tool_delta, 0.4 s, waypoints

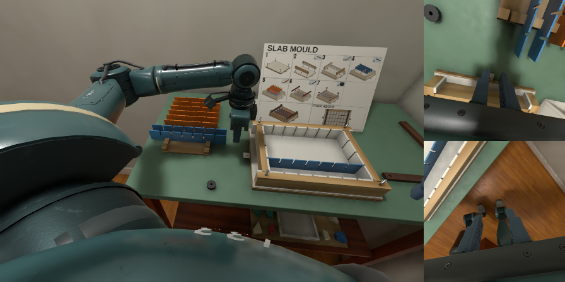R 368 274 131, 0 100 -1, 77 0 -64, 41. L 77 392 403, 0 100 0, 10 0 99, 17. Base. Head 40 46. Camera 484, 0 72 70, 100 0 0

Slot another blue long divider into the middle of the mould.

R500500500500500500500 L653535501500501500500
